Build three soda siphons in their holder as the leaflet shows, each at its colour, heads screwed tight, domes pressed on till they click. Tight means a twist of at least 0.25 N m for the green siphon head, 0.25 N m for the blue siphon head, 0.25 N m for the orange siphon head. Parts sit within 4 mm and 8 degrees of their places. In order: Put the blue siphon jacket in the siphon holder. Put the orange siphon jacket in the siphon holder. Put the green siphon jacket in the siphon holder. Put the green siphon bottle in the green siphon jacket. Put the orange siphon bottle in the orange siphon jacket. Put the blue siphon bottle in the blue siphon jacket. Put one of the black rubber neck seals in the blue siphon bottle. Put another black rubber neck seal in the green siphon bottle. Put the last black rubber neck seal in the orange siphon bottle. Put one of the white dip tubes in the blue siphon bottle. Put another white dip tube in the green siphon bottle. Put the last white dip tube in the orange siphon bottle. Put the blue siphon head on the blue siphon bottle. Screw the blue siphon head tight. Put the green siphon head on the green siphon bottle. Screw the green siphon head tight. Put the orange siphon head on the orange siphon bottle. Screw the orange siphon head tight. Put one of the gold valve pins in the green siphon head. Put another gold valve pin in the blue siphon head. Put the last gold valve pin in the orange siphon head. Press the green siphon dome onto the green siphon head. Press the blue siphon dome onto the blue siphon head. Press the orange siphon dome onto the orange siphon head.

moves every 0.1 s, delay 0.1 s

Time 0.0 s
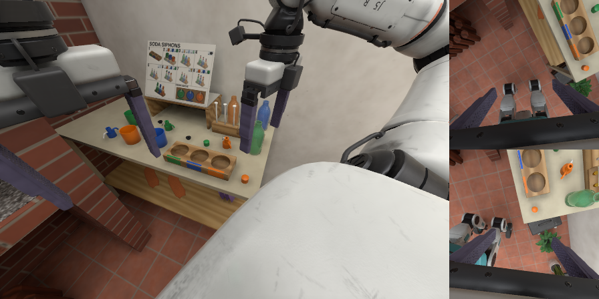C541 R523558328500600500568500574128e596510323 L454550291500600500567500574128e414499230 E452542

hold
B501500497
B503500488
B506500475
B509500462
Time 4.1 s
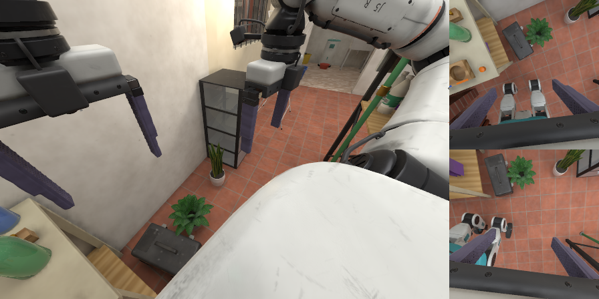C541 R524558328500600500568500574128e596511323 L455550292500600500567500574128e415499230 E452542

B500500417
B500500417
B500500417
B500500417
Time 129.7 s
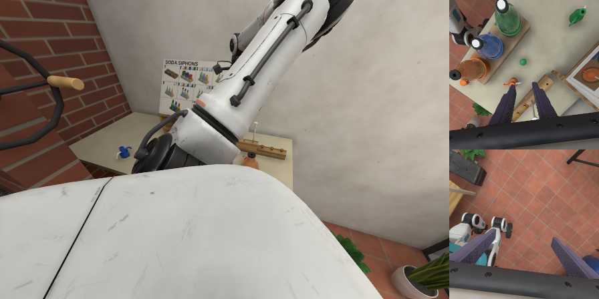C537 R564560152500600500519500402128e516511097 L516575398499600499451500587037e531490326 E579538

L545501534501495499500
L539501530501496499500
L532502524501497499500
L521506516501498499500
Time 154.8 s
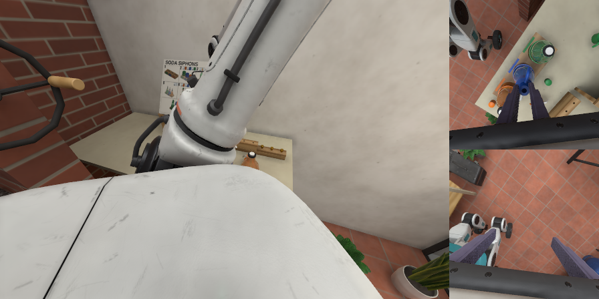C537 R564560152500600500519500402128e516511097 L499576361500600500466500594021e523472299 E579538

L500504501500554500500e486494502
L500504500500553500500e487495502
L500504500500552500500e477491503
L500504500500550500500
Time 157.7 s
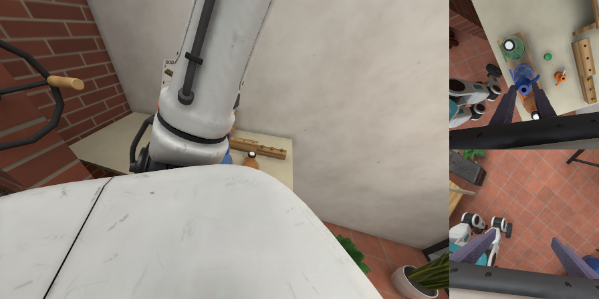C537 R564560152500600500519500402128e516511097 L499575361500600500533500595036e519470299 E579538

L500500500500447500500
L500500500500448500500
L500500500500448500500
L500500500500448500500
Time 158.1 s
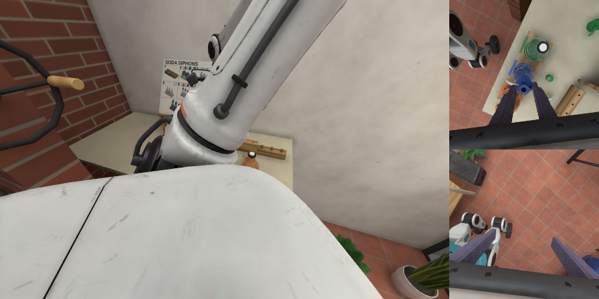C537 R564560152500600500519500402128e516511097 L499575361499600500463500593036e529476299 E579538

L500500500500448500500
L500501500500447500500
L500501500500447500500
L500500500500448500500
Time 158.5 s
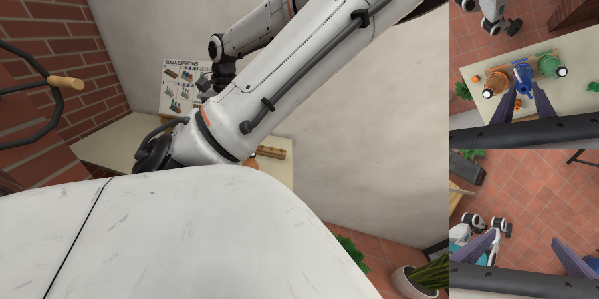C537 R564560152500600500519500402128e516511097 L499575361500600500407500537036e540486301 E579538

L500500500500448500500e515521505
L500500500500447500500
L500500500500447500500
L500501500500447500500
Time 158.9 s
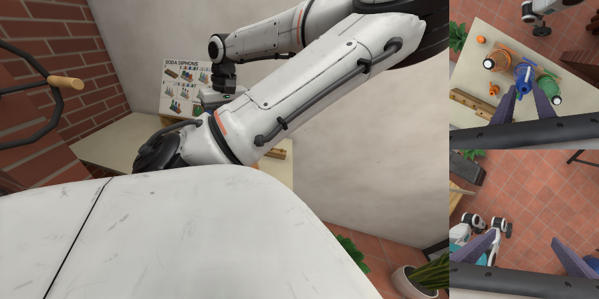C537 R564560152500600500519500402128e516511097 L499575361500600500414500449036e549499305 E579538

L500501500500447500500e509519507
L500500500500447500500
L500500499500448500500
L500500500500448500500
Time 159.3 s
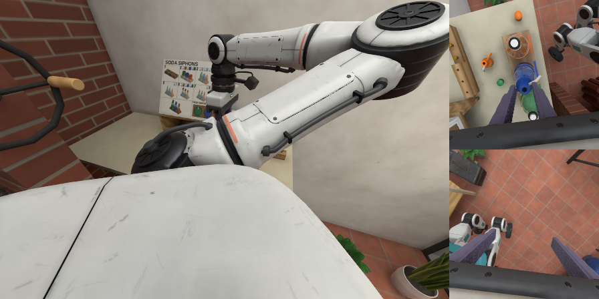C537 R564560152500600500519500402128e516511097 L499575361500600500468500405036e552506307 E579538

L500500500500447500500
L500500500499447500500
L500500500500447499500e502516508
L500501500500447500500
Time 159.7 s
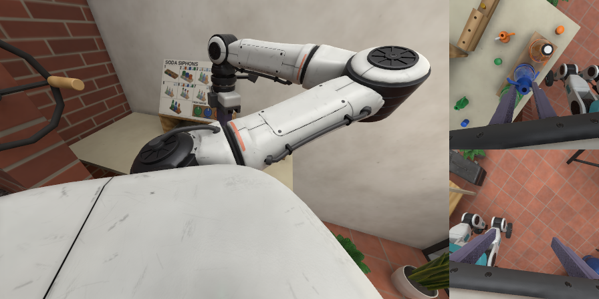C537 R564560152500600500519500402128e516511097 L499575361500600500556500417036e555518311 E579538

L500500500500450500500e500504502
L500500500500453500500e499498500
L500501500500462500500
L500502500500472500475
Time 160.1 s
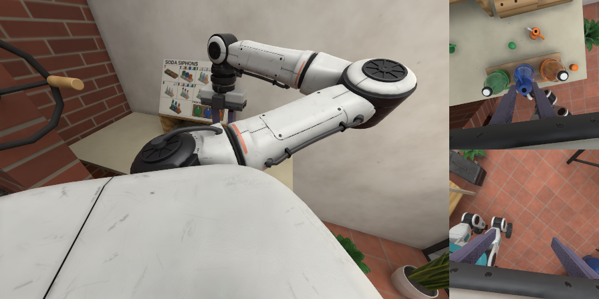C537 R564560152500600500519500402128e516511097 L499575361500600500597500476036e555520312 E579538

L500501500500484500500
hold
L500500500500499499500
hold
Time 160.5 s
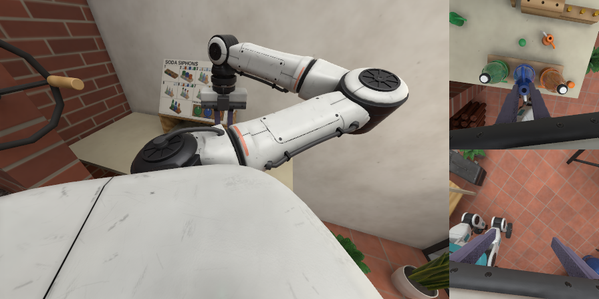C537 R564560152500600500519500402128e516511097 L499576361500600500600500496023e556522312 E579538

hold
L500502500500510500500
L500504500500522500500
L500505500500533500500
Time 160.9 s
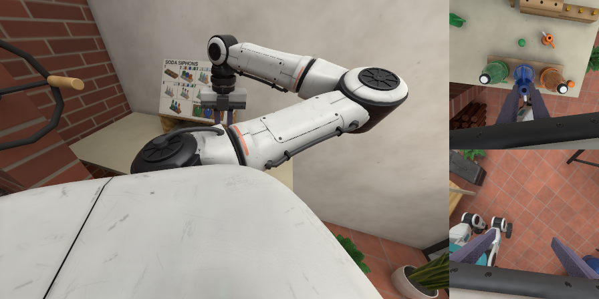C537 R564560152500600500519500402128e516511097 L499576361500600500600500491023e555522312 E579538

L500505500500542500500e498485494
L500505500500549500500e497482493
L500505500500553500500e496483494
L500505500500553500500e495482494
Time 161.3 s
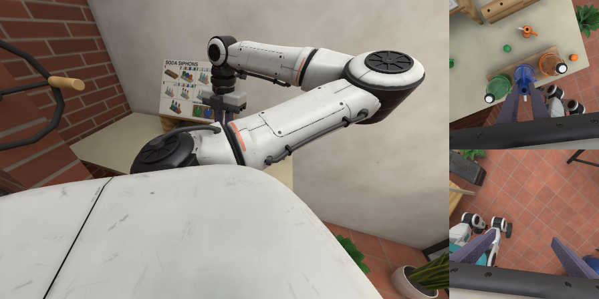C537 R564560152500600500519500402128e516511097 L499576361500600500570500428023e554513310 E579538

L500505500500553500500e494481494
L500505500500554500500e494481494
L500505500500554500500e493481494
L499505500500554501500e492481493
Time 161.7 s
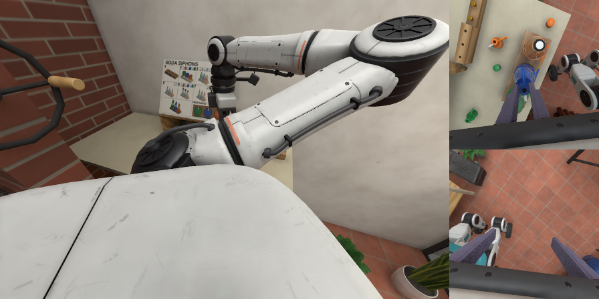C537 R564560152500600500519500402128e516511097 L500576361501600500496500400023e551505307 E579538

L499505500500554501500e490480494
L499505500500554500500
L500505500500554500500
L500505500500554500500
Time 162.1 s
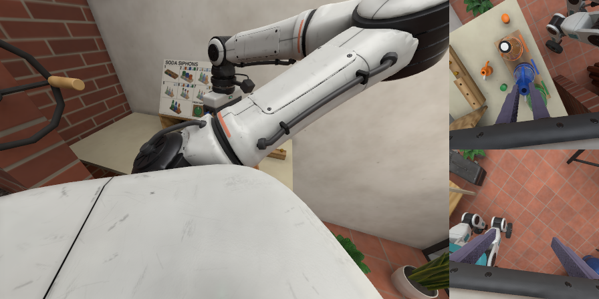C537 R564560152500600500519500402128e516511097 L499576361500600500425500434023e546495304 E579538

L500505501499553500500e484477496
L499505501499553500500
L499505500500554500500
L500505500500554500500
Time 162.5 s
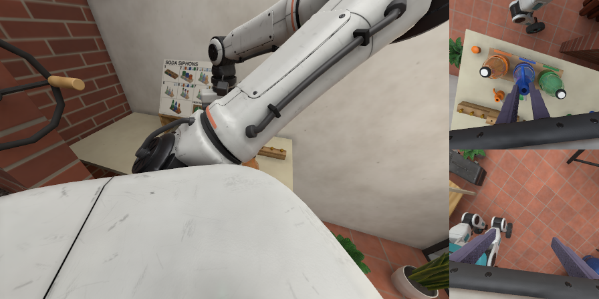C537 R564560152500600500519500402128e516511097 L499576361500600500400500499023e541488302 E579538

L500505501500554500500
L500505501500554500500
L500505500500554500500e472478498
L500505500500554500500e469478499
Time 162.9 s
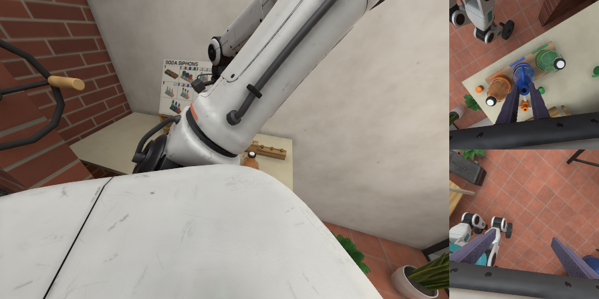C537 R564560152500600500519500402128e516511097 L499576361500600500431500572023e532478300 E579538

L500505500500554500500
L500505501500554500500
L500505501500554500500e476488503
L500505500500554500500e485493503
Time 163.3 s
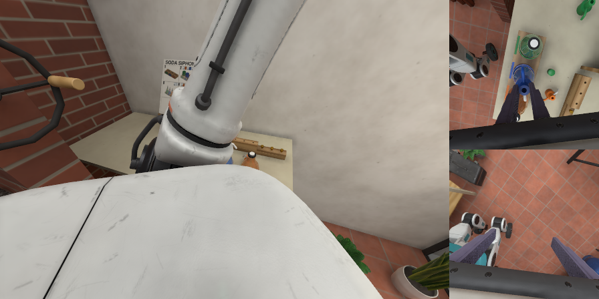C537 R564560152500600500519500402128e516511097 L499576361500600501515499599023e517469300 E579538

L500505500500553500500e485493503
L500504500500550500500
L500504500499546500500
L500503500500538500500
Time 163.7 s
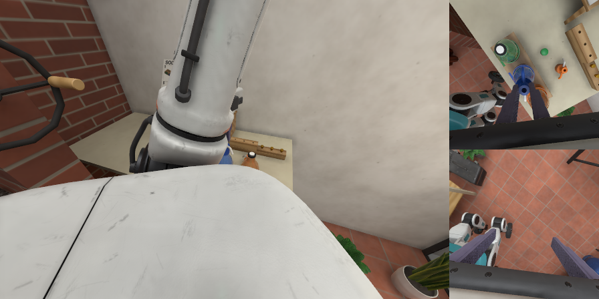C537 R564560152500600500519500402128e516511097 L499577361500600501580499560023e507465300 E579538

L500502500500527500500
L500502500500515500500
hold
hold
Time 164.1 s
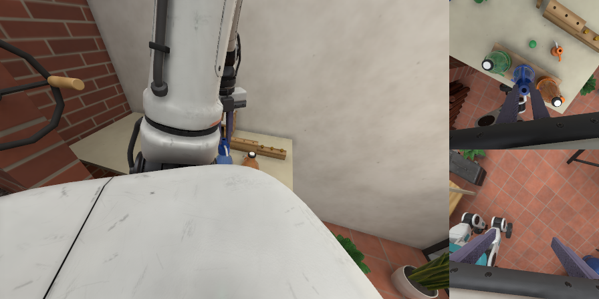C537 R564560152500600500519500402128e516511097 L499577361500600501595499531023e502464301 E579538

L500502500500500500514
L500502500500500500513
hold
hold
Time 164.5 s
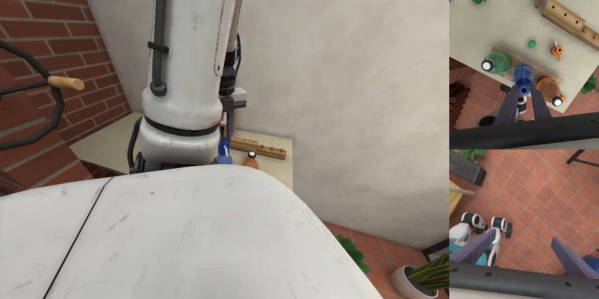C537 R564560152500600500519500402128e516511097 L499577361500600501595499531036e502464301 E579538

L500500500500499500500
L500498500500491500500
L500496500500480500500
L500498500500468500500
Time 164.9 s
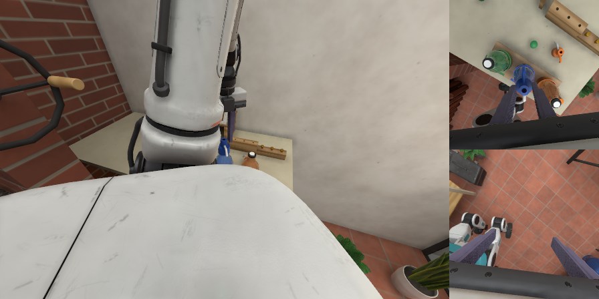C537 R564560152500600500519500402128e516511097 L499576361500600500589500545036e505464300 E579538

L500500500500458500500
L500500500500452500500
L500500500500449500500
L500500500500448500500
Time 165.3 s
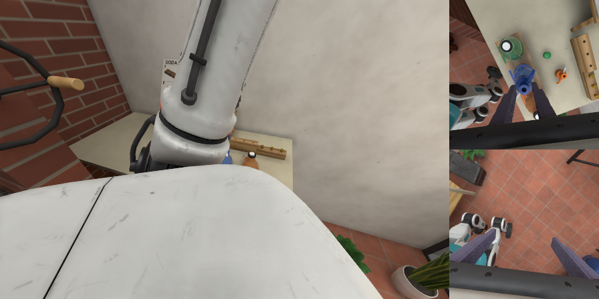C537 R564560152500600500519500402128e516511097 L499576360500600500539500592036e518469299 E579538

L500500500500447500500
L500500500500447500500
L500500501500448500500
L500500501500448500500
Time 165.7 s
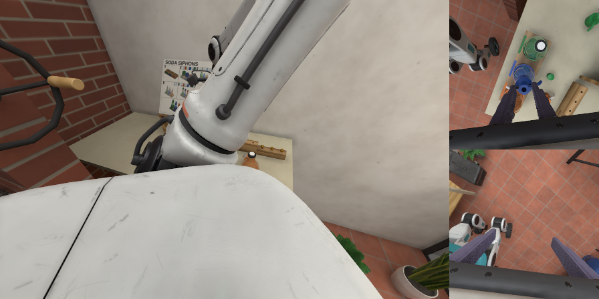C537 R564560152500600500519500402128e516511097 L499576361499600500469500595036e529476299 E579538

L500501500500447500500
L500501500500447500500
L500500499500448500500
L500500500500448500500
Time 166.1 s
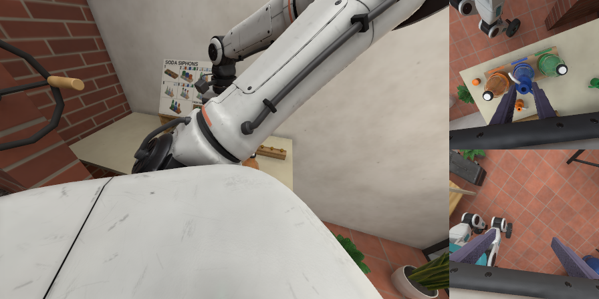C537 R564560152500600500519500402128e516511097 L499576361500600500406500533036e542489302 E579538

L500500500500447500500
L500501500500447500500
L499501500500447500500
L499500500500447500500
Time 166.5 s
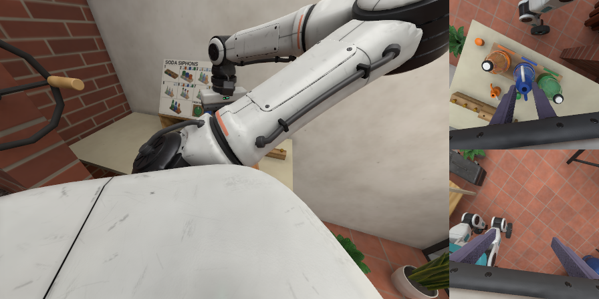C537 R564560152500600500519500402128e516511097 L499576361500600500407500464036e547497304 E579538

L500500500500448500500e509519505
L501500499500448500500
L500500499500447500500
L500501500500447500500
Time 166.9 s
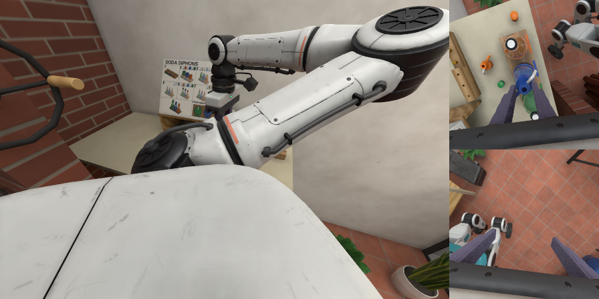C537 R564560152500600500519500402128e516511097 L499576360500600500462500407036e552506307 E579538

L500501500499447500500
L500500500499447500500e503516508
L500500500500447500500
L500500500500447500500
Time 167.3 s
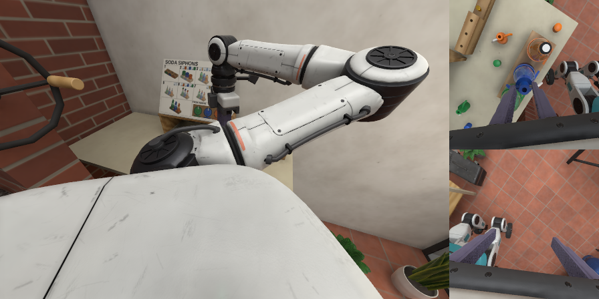C537 R564560152500600500519500402128e516511097 L499576361500600500541500409036e554515310 E579538

L500500500500448500500e502513505
L500500500500451500500e499499501
L500500500500454499500
L500501500500463500500
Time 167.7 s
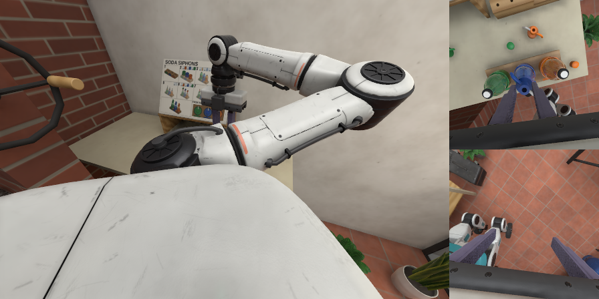C537 R564560152500600500519500402128e516511097 L499576361501600500596499472036e555520312 E579538

L500502500500474500475e500501500
L500501500500487500500
hold
L500500500500500500500
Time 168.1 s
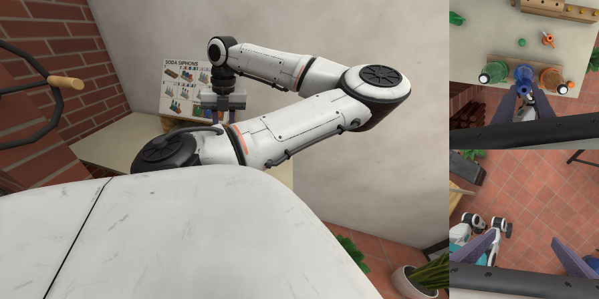C537 R564560152500600500519500402128e516511097 L499576361500600500600500496024e555521312 E579538

hold
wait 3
L500503500500510500500
L500505500500521500500
L500505500500533500500
